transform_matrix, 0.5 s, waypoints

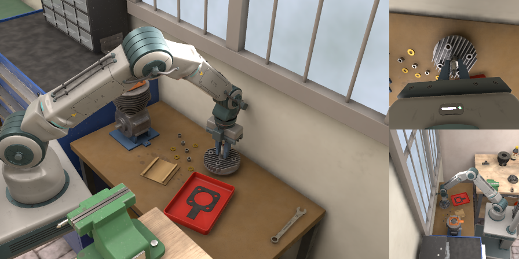R 618 -99 59, 0 1 -100, 31 -95 -1, 19. Base. Camera -38 -881 943, 45 65 -61, 83 -56 2
matrix: 0.951 0.311 0.001 0.618 0.311 -0.950 0.009 -0.099 0.004 -0.008 -1.000 0.059; gripper: 0.019
base: 0.000 0.000 0.000

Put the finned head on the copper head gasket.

matrix: 0.913 0.408 -0.003 0.611 0.408 -0.913 0.009 -0.086 0.001 -0.010 -1.000 0.255; gripper: 0.000
